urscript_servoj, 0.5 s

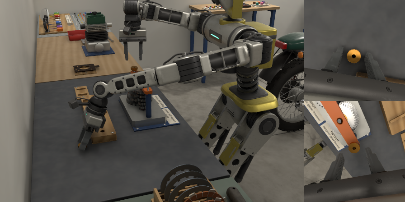R joints 101 32 -82 99 -79 102 -8, 430 -110 213, 0 0 -100, 97 -25 0, 48. L joints 88 17 -112 44 -95 52 35, 691 208 22, 45 8 -89, 2 -100 -9, 48. Torso joints 372. Base. Camera 710 1248 648, -23 -88 -42, -97 26 -1
servoj([1.7542, 0.5605, -1.4252, 1.7204, -1.3792, 1.7855, -0.1313]) # right
rq_move(145) # right
servoj([1.5301, 0.2967, -1.9480, 0.7719, -1.6601, 0.9102, 0.6049]) # left
rq_move(143) # left
set_torso([0.372])
set_base([0.000, 0.000, 0.0000])

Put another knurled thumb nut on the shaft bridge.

servoj([1.5310, 0.2988, -1.9490, 0.7762, -1.6617, 0.9092, 0.6077]) # left
rq_move(247) # left
